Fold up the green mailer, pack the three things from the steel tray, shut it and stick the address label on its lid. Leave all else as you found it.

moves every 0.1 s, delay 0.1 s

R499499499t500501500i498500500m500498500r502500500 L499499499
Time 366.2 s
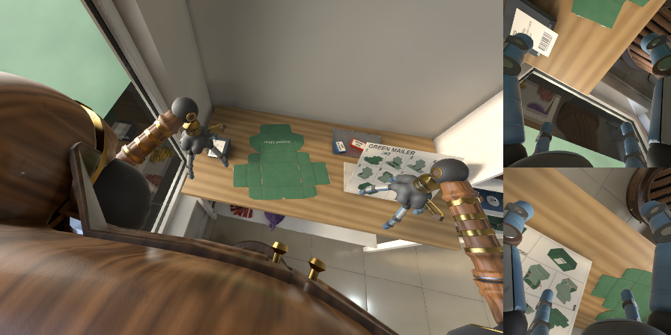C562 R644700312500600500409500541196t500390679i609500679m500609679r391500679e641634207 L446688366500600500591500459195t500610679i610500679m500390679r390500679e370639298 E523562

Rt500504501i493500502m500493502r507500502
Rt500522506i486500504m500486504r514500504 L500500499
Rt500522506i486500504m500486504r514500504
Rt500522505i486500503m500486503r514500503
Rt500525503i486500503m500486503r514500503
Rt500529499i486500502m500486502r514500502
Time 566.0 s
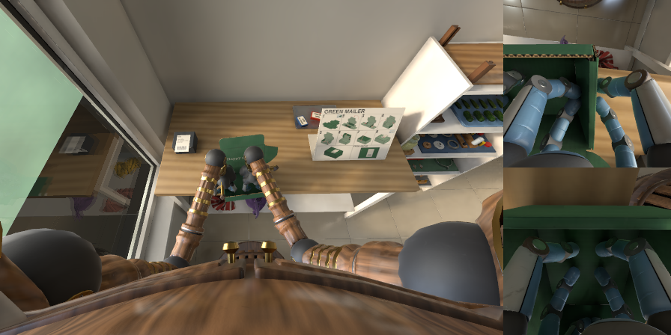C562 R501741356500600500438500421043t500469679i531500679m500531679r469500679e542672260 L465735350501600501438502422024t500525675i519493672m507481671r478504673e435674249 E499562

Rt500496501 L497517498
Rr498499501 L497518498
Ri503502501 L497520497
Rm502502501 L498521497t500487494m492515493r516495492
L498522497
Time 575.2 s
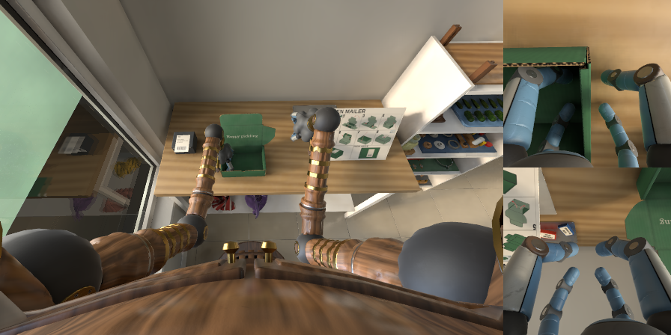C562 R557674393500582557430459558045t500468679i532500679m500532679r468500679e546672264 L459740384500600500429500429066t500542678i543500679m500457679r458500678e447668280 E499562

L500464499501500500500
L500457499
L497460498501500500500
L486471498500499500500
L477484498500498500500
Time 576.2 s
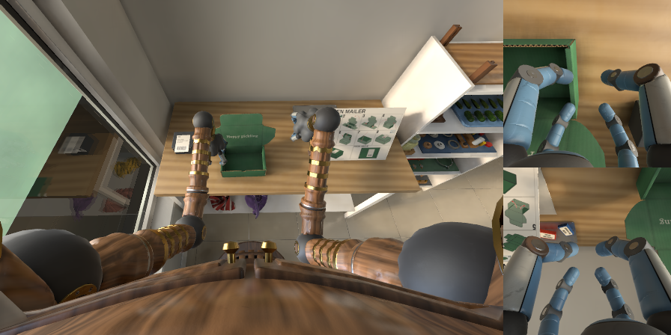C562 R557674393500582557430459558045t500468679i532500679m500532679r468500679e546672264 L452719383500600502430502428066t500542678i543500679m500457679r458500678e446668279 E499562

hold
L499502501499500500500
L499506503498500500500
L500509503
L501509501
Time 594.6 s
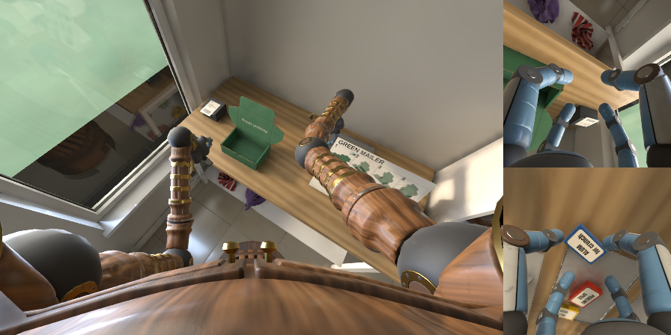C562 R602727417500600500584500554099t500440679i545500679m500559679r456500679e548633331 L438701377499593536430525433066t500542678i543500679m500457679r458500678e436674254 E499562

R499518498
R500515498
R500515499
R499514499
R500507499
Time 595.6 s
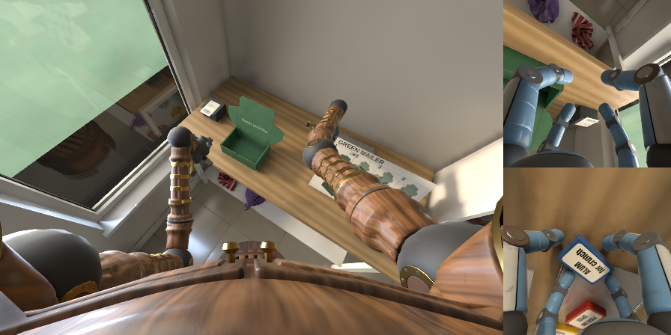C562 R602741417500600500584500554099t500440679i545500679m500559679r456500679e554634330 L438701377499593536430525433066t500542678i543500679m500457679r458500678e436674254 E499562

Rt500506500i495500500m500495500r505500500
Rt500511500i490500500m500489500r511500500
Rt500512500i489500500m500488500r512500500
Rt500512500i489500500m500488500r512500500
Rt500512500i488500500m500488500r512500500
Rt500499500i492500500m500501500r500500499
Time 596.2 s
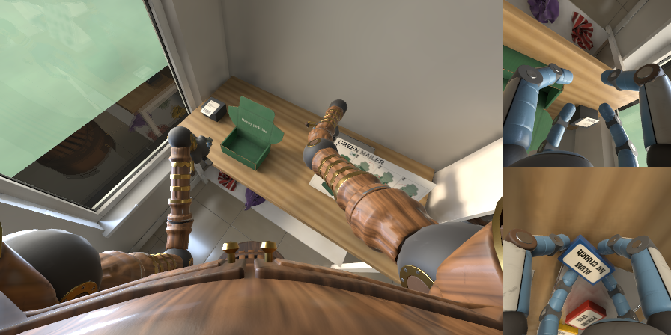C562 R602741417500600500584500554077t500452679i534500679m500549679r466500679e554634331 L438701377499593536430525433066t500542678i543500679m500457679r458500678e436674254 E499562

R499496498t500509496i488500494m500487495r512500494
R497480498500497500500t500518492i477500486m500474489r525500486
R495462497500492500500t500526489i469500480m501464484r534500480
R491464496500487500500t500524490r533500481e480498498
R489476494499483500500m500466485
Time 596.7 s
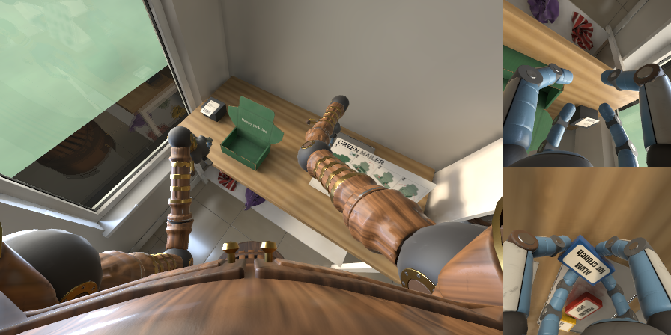C562 R601732416500600500581499559074t500454679i531500678m500547678r468500679e548635329 L438701377499593535430525433066t500542678i543500679m500457679r458500678e436674254 E499562

R488484495499482500500
R489488495499482500500i470500483
R488489495500482500500
R488488494500481500500
R486488492500481500500
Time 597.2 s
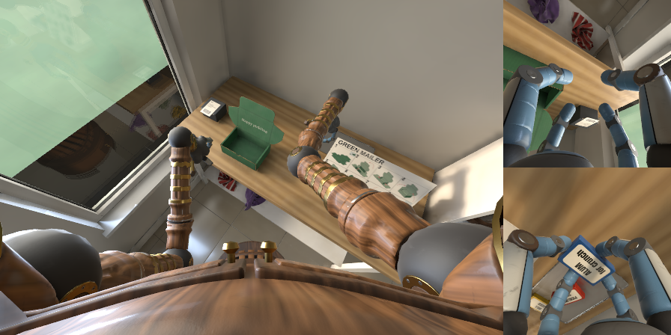C562 R595723415501600500557499582073t500454678i531500678m500547678r468500678e540638325 L438702377499593536430525433066t500542678i543500679m500457679r458500678e436674254 E499562

R484488490500482500500
R480489485500482500500
R476489480501482500500e482515478
R471489471502484499500e479521467
R466490465503486499500e481525457
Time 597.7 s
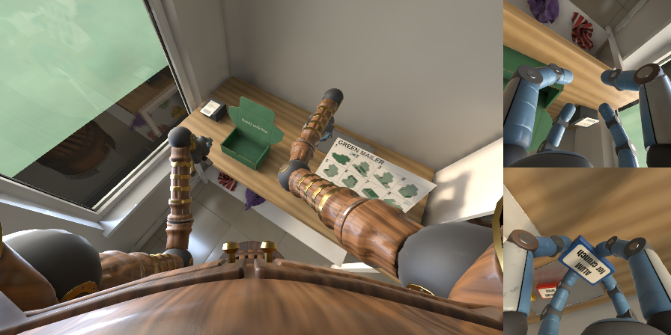C562 R585717408501600502523498597073t500454678i531500678m500547678r468500678e532645315 L438702377499593536430525433066t500542678i543500679m500457679r458500678e436674254 E499562

R465492461503488500500e485526453
R467494460503492500500
R470496462503495500500
R472497465502496500500
R472498467502496501500
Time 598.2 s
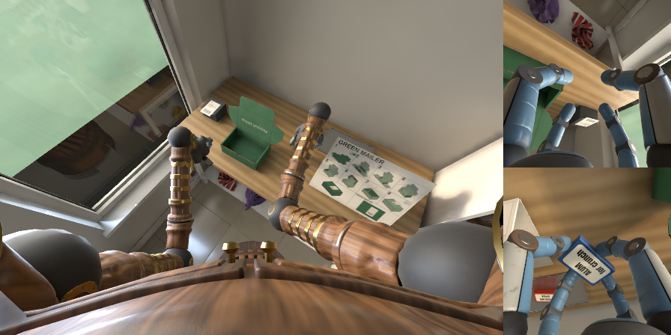C562 R566712389503599510503489599073t500454678i531500678m500547678r468500678e525661287 L438701377499593536430525433066t500542678i543500679m500457679r458500678e437674255 E499562

R471498470502496501500
R471498472501496500500
R465499477500496500500
R456500484500495501500
R451502496499495501500
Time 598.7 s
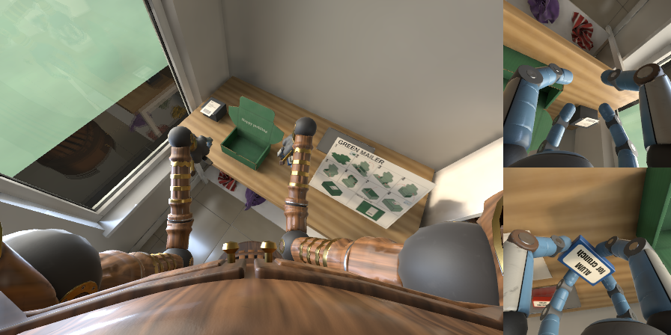C562 R548711375503599515494485599073t500454678i531500678m500547678r468500678e534670265 L438702378499593536430525433066t500542678i543500679m500457679r458500678e436674255 E499562

R450504509497496501500
R451505521496497501500
R455506529496497500500
R458506532496498500500e457473536
R460505532497498500500e463471538
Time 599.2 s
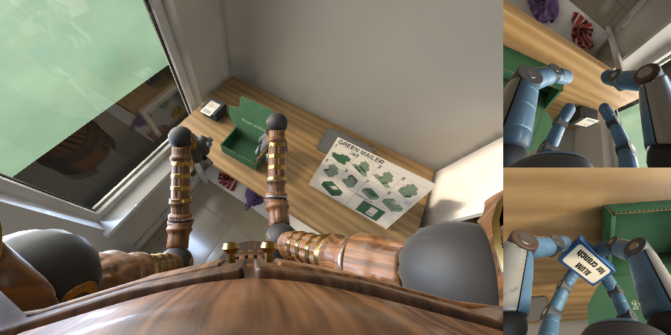C562 R522713382501599510486490599073t500454678i531500678m500547678r468500678e520664273 L438702378499593536430525433066t500542678i543500679m500457679r458500678e437674255 E499562

R460505532497497500500
R460505532497498500500
R460506533497498500500
R460506533497498501500
R473504522498498501500
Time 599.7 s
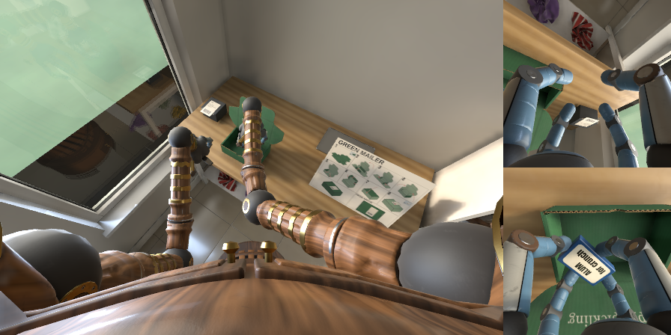C562 R499717401501600501482499598073t500454678i531500678m500547678r468500678e504647296 L438702377499593536430525433066t500542678i543500679m500457679r458500678e437674255 E499562

R490500507
hold
hold
hold
hold
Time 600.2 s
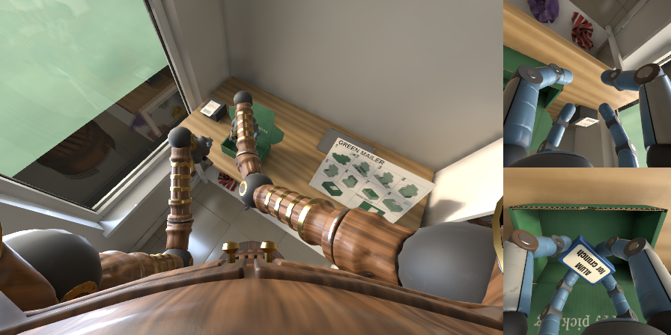C562 R492718407501600499480501598073t500454678i531500678m500547678r468500678e503640304 L438702377499593536430525433066t500542678i543500679m500457679r458500678e437674254 E499562

R501501500
hold
hold
Rm499466486
hold
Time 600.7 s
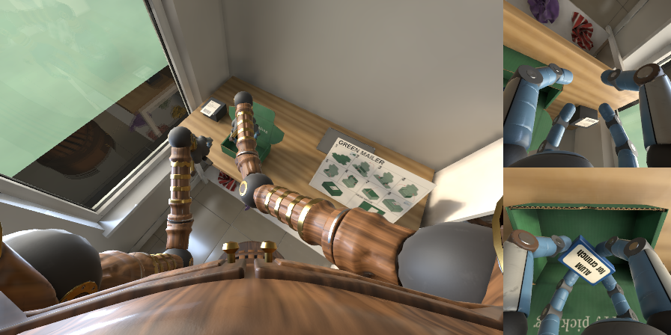C562 R492719407500600499480501598073t500454678i531500678m500547678r468500678e503640304 L438702377500593536430525433066t500542678i543500679m500457679r458500678e437674254 E499562

R501499499
R501504500
R502519500501501500500
R502533500
R502538500
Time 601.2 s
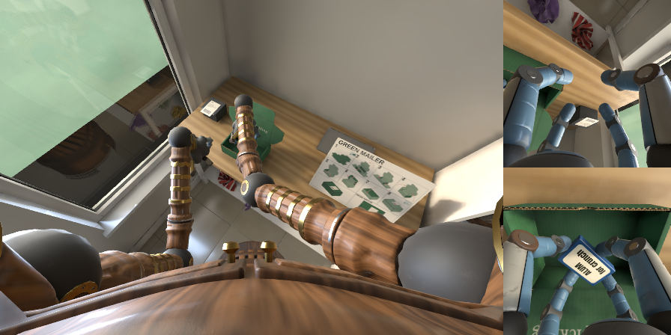C562 R493725408501600500481500598073t500454678i531500678m499547678r468500678e504641304 L438702377500593536430525433066t500542678i543500679m500457679r458500678e437674255 E499562

R502534500501501501500e507496512
R501523499e504496509
R500513499e504498507
R501510498
R501508498
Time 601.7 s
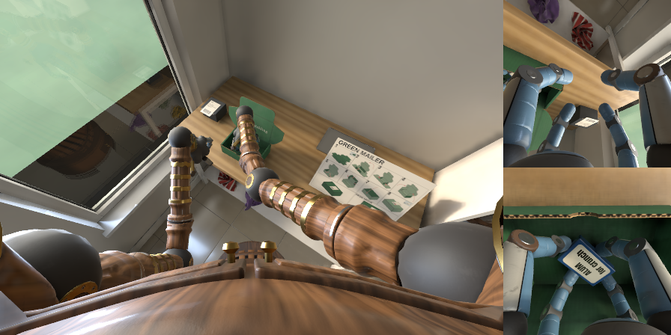C562 R492740408500600500482500598073t500454678i531500678m499547678r468500678e507640308 L438702377499593536430525433066t500542678i543500679m500457679r458500678e437674254 E499562

hold
R501500499
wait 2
Rt500490500i506500500m500505500r497500499
Rt500487499i506500499m500507499r494500499
Rt500487499
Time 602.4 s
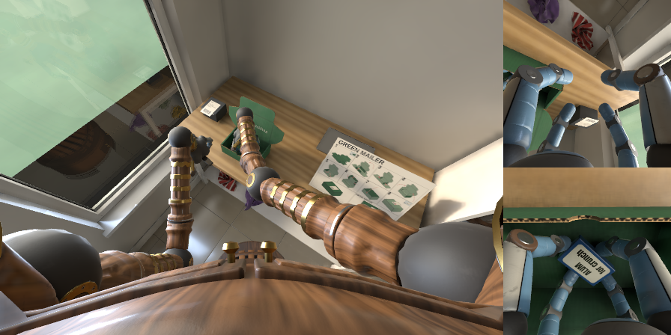C562 R492741408500600500482500598077t500451678i533500678m500548678r467500678e508640309 L438702377500593536430525433066t500542678i543500679m500457679r458500678e437674255 E499562

Rt500485500i506501499m500508500r494501499
R501499499500500500500t500485500i508500501m500510501r492500501
Rt500489501m500506501r493500501
Rt500501501m500508501
Rt500509501m500507502
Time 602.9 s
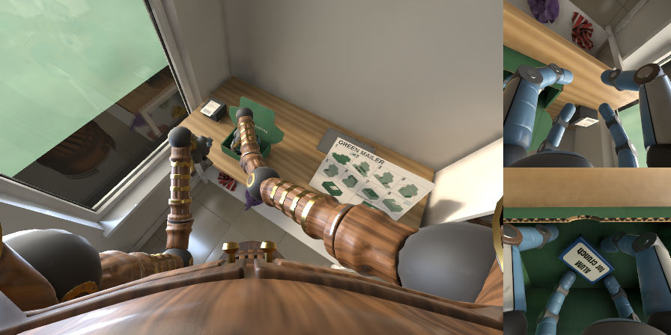C562 R492741408500600500482500598109t500430678i542500678m500558678r457500678e508640309 L438702377500593536430525433066t500542678i543500679m500457679r458500678e437674255 E499562

Rt500511500i502500501m499508501
Rt500513500m499506502
Rt500508499m499504501
Rt500502500m499500501
R501497498t500497500i499500500m499497500
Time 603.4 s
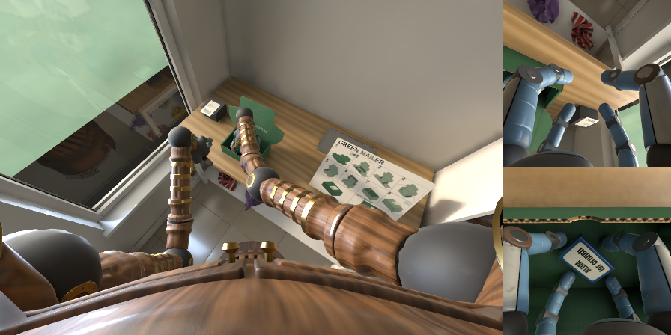C562 R492741408500600501482499598097t500446678i544500679m499563679r456500678e508640309 L438702377500593536430525433066t500542678i543500679m500457679r458500678e437674255 E499562

R501477498m499494499
R501455499t500497501m500495499
R502446497t500498500i501500500m501499499
R507450493t500498500r499500501
R521465482501500499500m501502500e496511480
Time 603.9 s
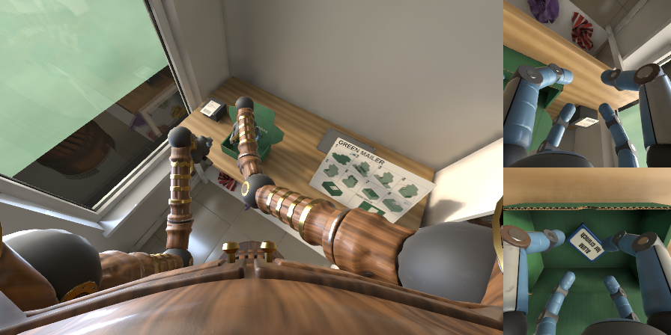C562 R493722408500600501482499598097t500441679i544500679m499558678r456500678e504641304 L438702377500593536430525433066t500542678i543500679m500457679r458500678e437674255 E499562

R536482472502501499500
R542491467503501500500
R544494466503500500500
R544496465503500499500
R544496466503501499500e527525467
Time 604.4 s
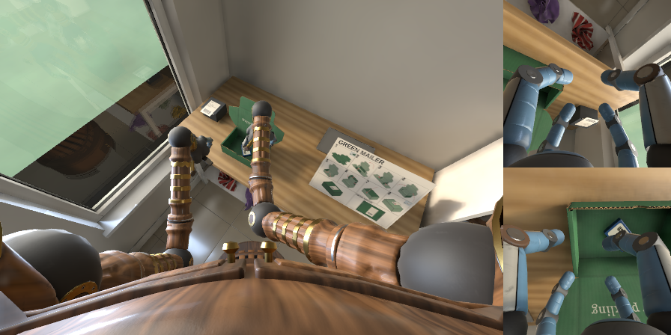C562 R512714392500600508482492598099t500441679i544500679m500559678r455500679e509655285 L438702377500593536430525433066t500542678i543500679m500457679r458500678e437674255 E499562

R544497466502501500500e531522469
R544497468502500500500e537521471
R548496474502500499500e538517477
R551497482502501500500e533512486
R551499496 L501499499
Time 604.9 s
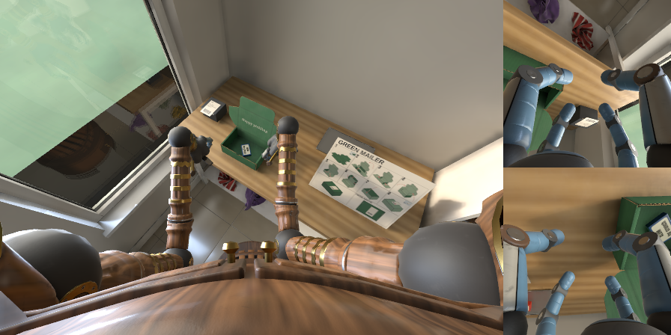C562 R537711377502599515483486598099t500441679i544500679m500559678r455500679e529668267 L438702378500593536430525433066t500542678i543500679m500457679r458500678e437674255 E499562

R549500511499500500500
R540501523498500500500
R531502530498500499500
R527501534498501499500
R526501537498501499500
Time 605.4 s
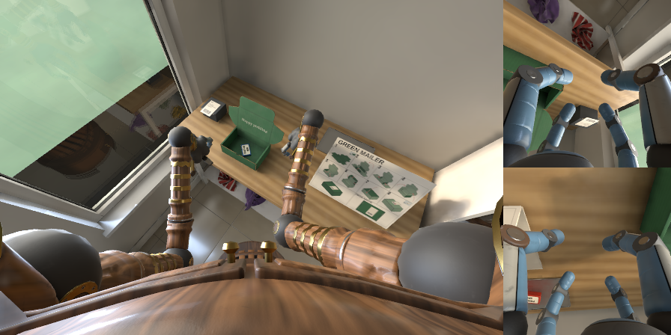C562 R559713386500599512483489598099t500441679i544500679m500559678r455500679e529665278 L438702378499593536430525433066t500542678i543500679m500457679r458500678e436674255 E499562

R527501540499500499500e494474553
R529502542499500499500
R529502544498500499500
R529502545498500499500
R530501544499500499500
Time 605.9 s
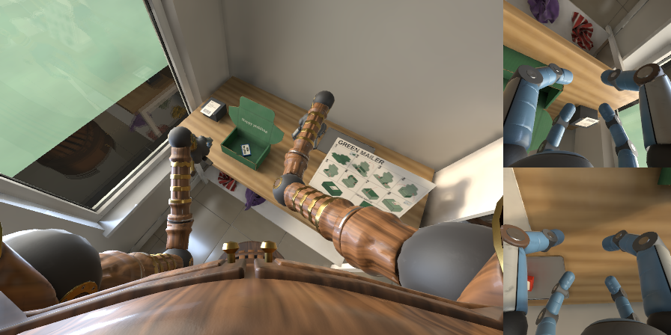C562 R575715409500600505483495598099t500441679i544500679m500559678r455500679e529651308 L438702377499593536430525433066t500542678i543500679m500457679r458500678e436674255 E499562

R533501542499500499500
R537502537499498499500
R543503528499495499500
R548504515500492500500
R550504501500490500500e540482515
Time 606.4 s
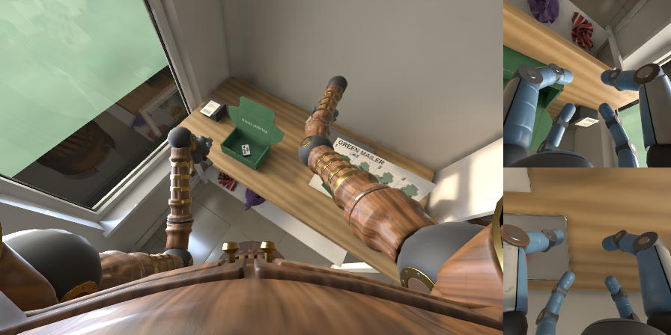C562 R596717428500600500478500598099t500441679i544500679m500559678r455500679e550632332 L438702377499593536430525433066t500542678i543500679m500457679r458500678e436674254 E499562

R550504488500488499500
R547504478501487499500
R545505472501487499500
R544505471501487499500
R544505471500487500500
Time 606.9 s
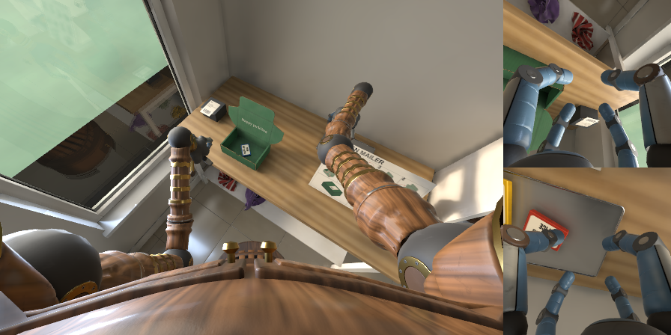C562 R623720418500600500455500589099t500441679i544500679m500559678r455500679e565631332 L438701377499593536430525433066t500542678i543500679m500457679r458500678e436674254 E499562

R544506471500487500500
R537505475500490499500
R518501486500495499500
hold
R498498499
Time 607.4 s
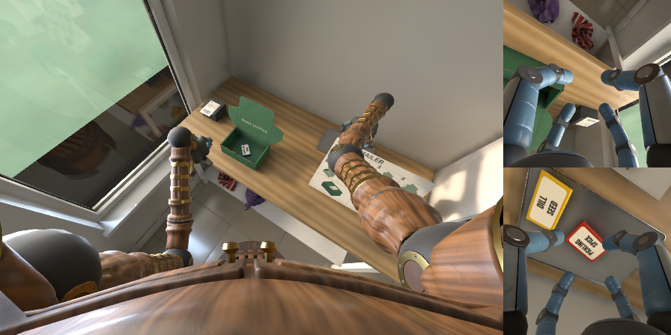C562 R640723407500600501440499580099t500441679i544500679m500559678r455500679e574636327 L438701377499593536430525433066t500542678i543500679m500457679r458500678e435674254 E499562

hold
R499502499e503494505
R499512499e506493505
R497520500e511495505
R497522500500501500500
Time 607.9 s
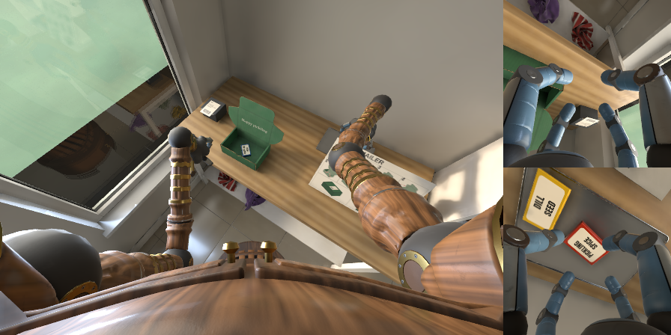C562 R640727407500600500440500580099t500441679i544500679m500559678r455500679e575635328 L438702377499593536430525433066t500542678i543500679m500457679r458500678e436674254 E499562

R497520501500501500500
R498517500
R499515498
R499515498
R498512498
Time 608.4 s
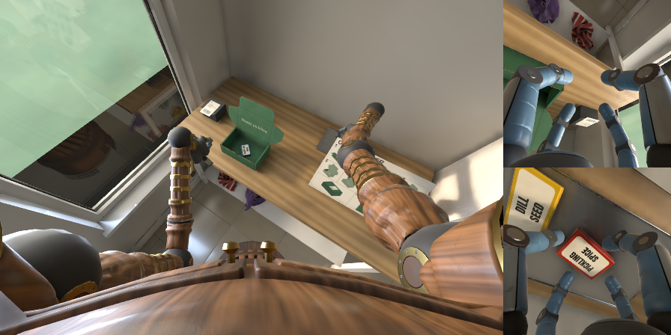C562 R640738408500600499441500581099t500441679i544500679m500559678r455500679e581633328 L438702377499593536430525433066t500542678i543500679m500457679r458500678e436674254 E499562

R499505498
hold
Rm500501501r499499501
Ri501499501
Rt500504500i496500500m500496500r504500500
Rt500510500i491500500m500491500r509500500
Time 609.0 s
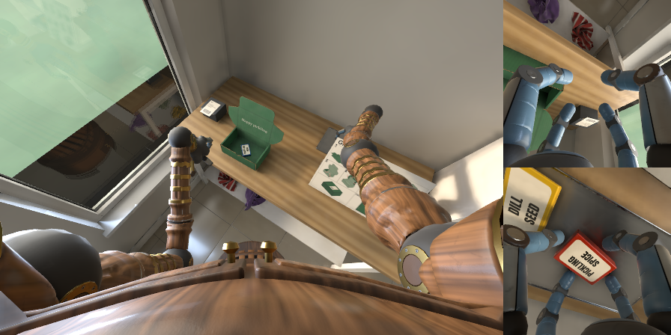C562 R640741408500600500441500581099t500441679i545500679m500559679r456500679e584632328 L438702377499593536430525433066t500542678i543500679m500457679r458500678e436674255 E499562

Rt500511500i488500500m500488500r512500500
Rt500512500i488500500m500488500r512500500
Rt500496500i488500500m500488500r512500500
Rt500506498i490500496m500490497r510500496
Rt500516494i478500488m500478491r522500488
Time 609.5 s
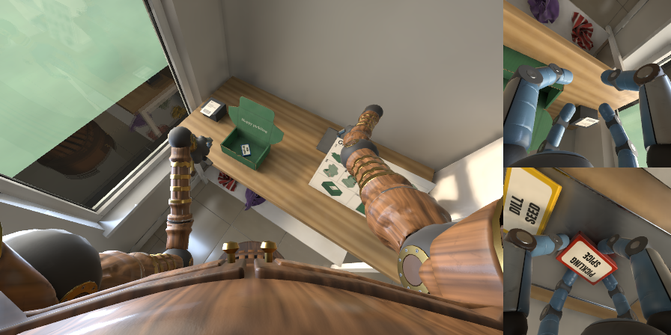C562 R640740408500600500441500581082t500448679i536500681m500550680r465500681e584632328 L438702377499593536430525433066t500542678i543500679m500457679r458500678e436674255 E499562

Rt500526490i468501480m500468485r533501479
Rt500524491m500468486
Rr532500483
R498499498r531500483
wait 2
R494478501500501500500
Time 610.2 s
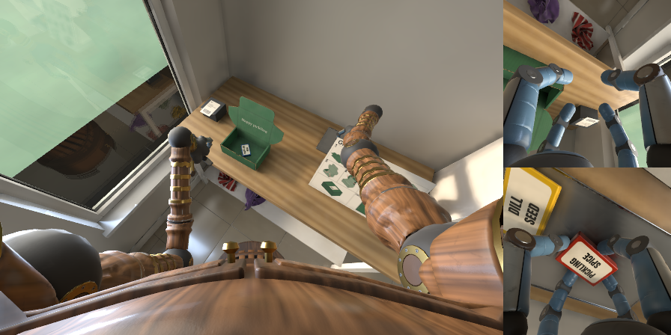C562 R640741408500600500441500581078t500451678i535500678m500549678r466500678e584632328 L438702377499593536430525433066t500542678i543500679m500457679r458500678e436674254 E499562

R487458504500503500500
R473461513500507500500
R460476520499511500500
R454483524499512500500
R454485524500513500500
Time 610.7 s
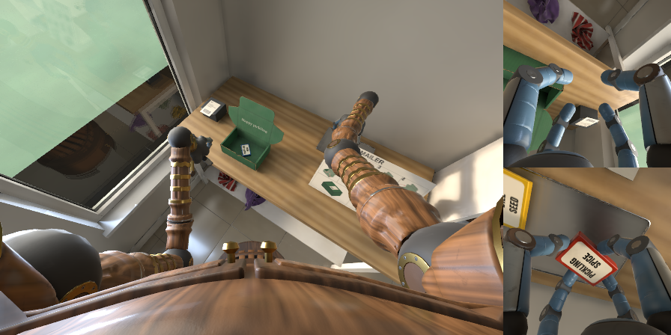C562 R627726416500600500452500588078t500451678i535500678m500549678r466500679e571634330 L438702377499593536430525433066t500542678i543500679m500457679r458500678e436674254 E499562

R454486523500513501500e481484513
R453486520500512501500e479484513
R451485513501512500500
R449486503501511500500
R450487489502509500500
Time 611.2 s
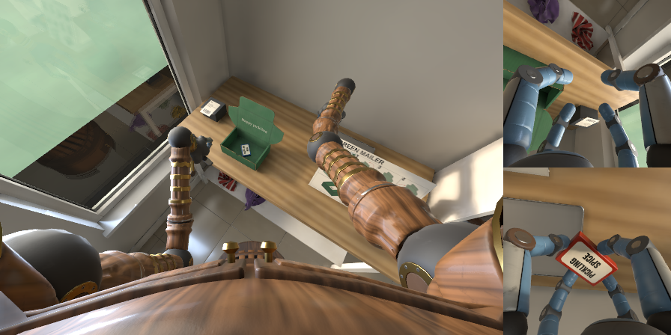C562 R601719427500600500475500597078t500451678i535500678m500549678r466500679e557630334 L438702377499593536430525433066t500542678i543500679m500457679r458500678e436674254 E499562

R454489478503506500500
R459492467503504501500
R465494460502502501500
R469496456502500501500e473528457
R471497455502500501500e478527454
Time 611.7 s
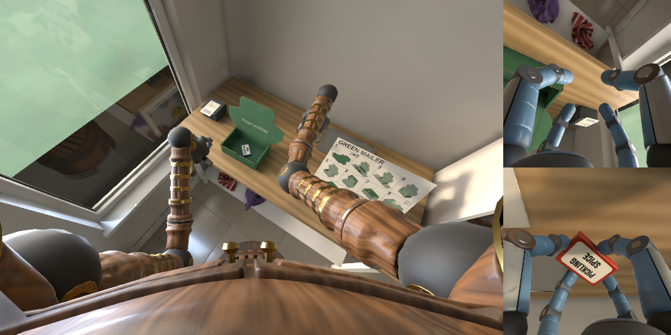C562 R577714412501600507484494599078t500451678i535500678m500549678r466500679e534645316 L438702377499593536430525433066t500542678i543500679m500457679r458500678e436674254 E499562

R472497454502500500500e486527452
R472496454501499500500e493525451
R473496456501499501500e499522453
R475497459501500501500
R475498463501500501500
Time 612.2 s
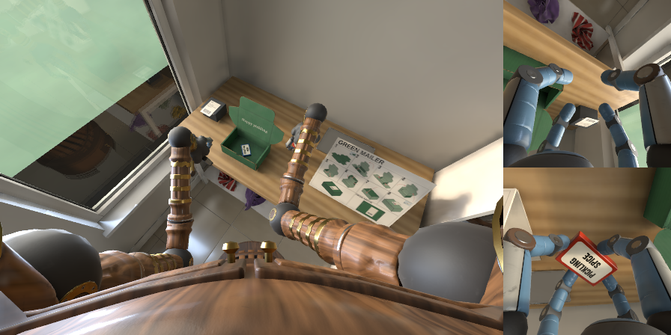C562 R561711389501599513484488598078t500451678i535500678m500549678r466500679e526661286 L438702377499593536430525433066t500542678i543500679m500457679r458500678e436674255 E499562

R474498466501499501500
R471498470
R463500477e507506478
R454502487e494501489
R451503502498499501500e473493506
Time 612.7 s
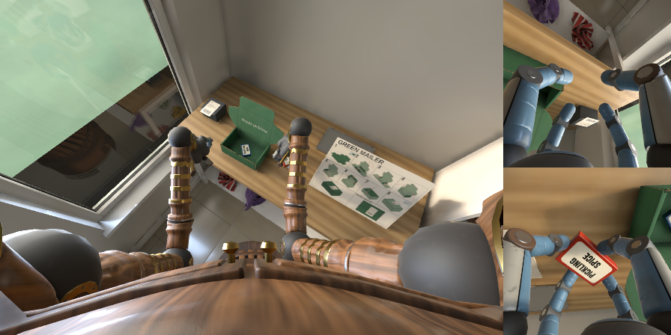C562 R542710375501599515484485598078t500451678i535500678m500549678r466500679e534670265 L438702378499593536430525433066t500542678i543500679m500457679r458500678e436674255 E499562

R452505516496499501500
R454506526496499501500
R458505531496499500500
R460505532496500500500
R461505533497500500500
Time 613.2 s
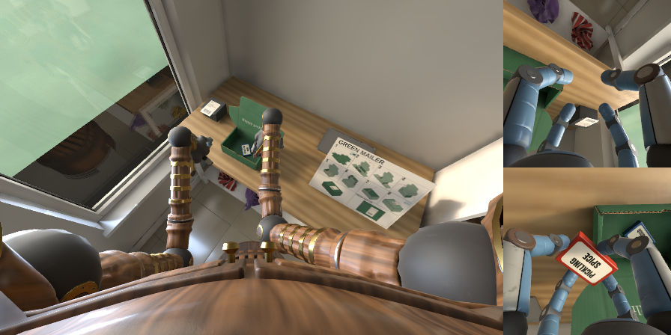C562 R517714387500600507483493598078t500451678i535500678m500549678r466500679e516661276 L438702377499593536430525433066t500542678i543500679m500457679r458500678e437674255 E499562

R461505532498499500500t500522492i469499483r532499482e473469539
R461505532498499500500
R460505533497499500500
R464505530498499500500
R480502517500500501500
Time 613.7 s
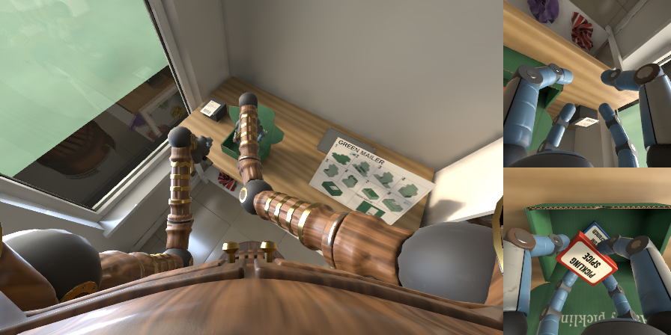C562 R495717406501600499482501598078t500451678i535500678m500549678r466500678e503643300 L438702377499593536430525433066t500542678i543500679m500457679r458500678e437674255 E499562

R495500503
R502499497501500501500
hold
R501503498
R501516498
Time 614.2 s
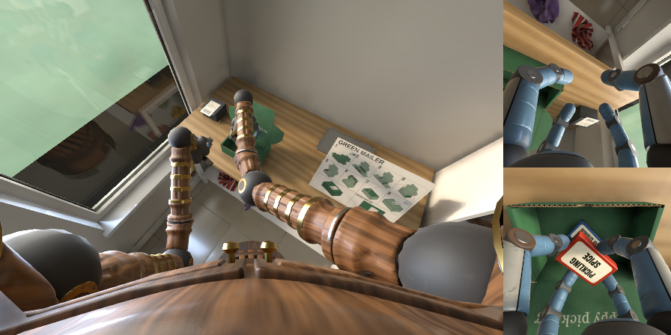C562 R492718409500600500482500598078t500451678i535499678m501549678r466500678e502639305 L438702377499593536430525433066t500542678i543500679m500457679r458500678e437674255 E499562

R502527498501500500500
R503531497
R503528496501499501500
R503520497
R501512498
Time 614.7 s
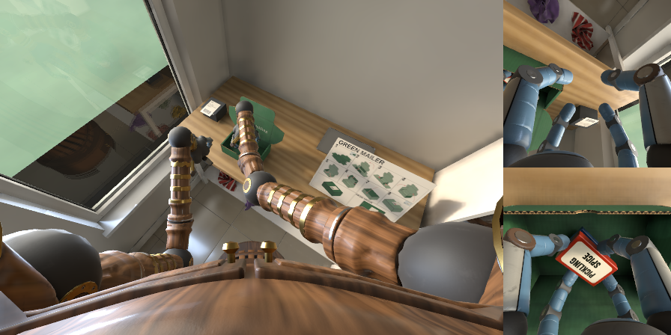C562 R493733408500600500481500598078t500451678i535499678m501549678r466500678e506641305 L438702377499593536430525433066t500542678i543500679m500457679r458500678e437674254 E499562

R500509499
R501509499
hold
hold
R501500498
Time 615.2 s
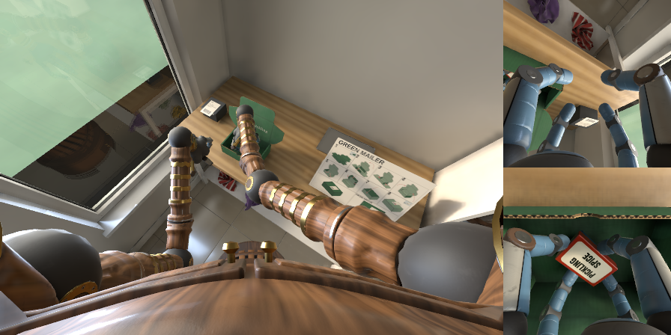C562 R493737408500600500481500598078t500451678i535500678m501549678r466500678e507641307 L438702377500593536430525433066t500542678i543500679m500457679r458500678e437674254 E499562

hold
Rt500494500i499500498m500502500r500500498
Rt500485500i506500499m500509500r494500499
hold
Rt500485499i506501499m500509500r494500499
Rt500496500i508500501m500509500r492500501
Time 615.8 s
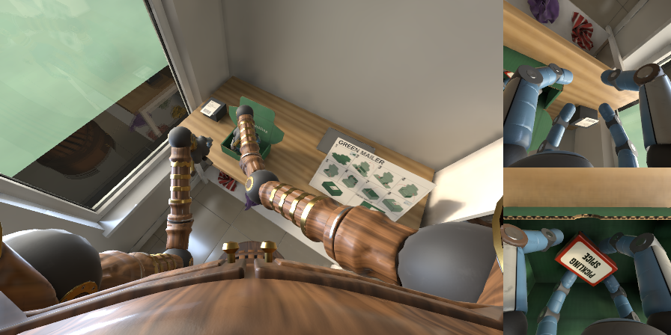C562 R493737408500600500481500598099t500438678i540499677m501556678r461500677e507641307 L438702377500593536430525433066t500542678i543500679m500457679r458500678e437674254 E499562

Rt500501500i505500501m500505500r494500501
Rt500504501r497500501
Rt500503501i500500501
Rr500500501
Rm499500501
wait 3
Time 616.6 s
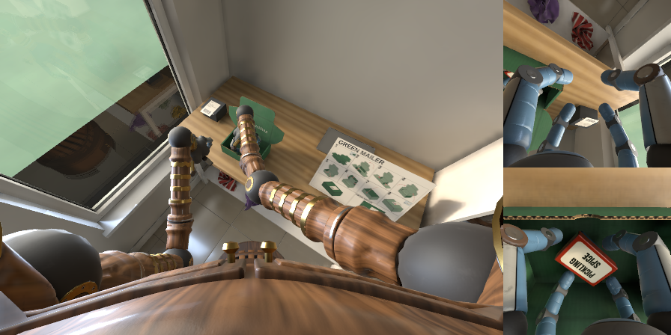C562 R493737408500600501481499598105t500438679i545500679m500562679r455500679e507641307 L438702377500593536430525433066t500542678i543500679m500457679r458500678e437674255 E499562

hold
hold
R502498498
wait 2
R501495499
R501476499e492496499
R502457498e487496494
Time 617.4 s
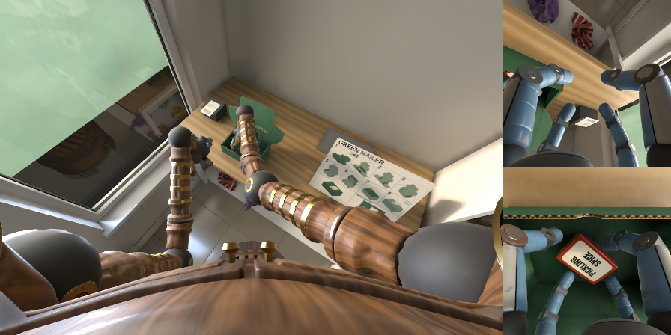C562 R493735407500600500481500598105t500438679i545500679m500562679r455500679e507641306 L438702377499593536430525433066t500542678i543500679m500457679r458500678e437674254 E499562

R507452493
R516458486501501499500
R529474477502501499500
R539489470502500500500
R543496467502500500500e517527467
